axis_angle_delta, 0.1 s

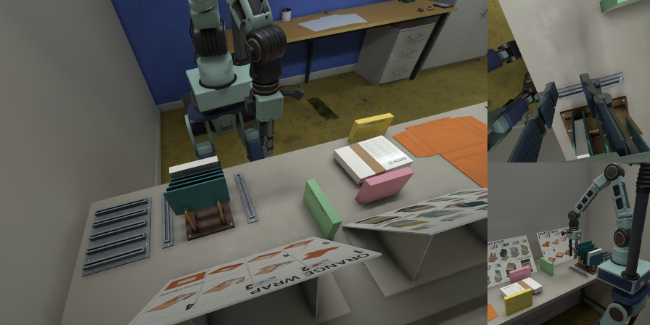R 393 42 186, 1 -1 -100, 100 -10 1, 39. Base. Camera 842 -151 638, -66 17 -73, 34 94 -8

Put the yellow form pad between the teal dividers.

position: 0.4 5.5 -0.4; rotation: 0.98 -0.20 0.03 0.4
base: 0.0 0.0 0.0
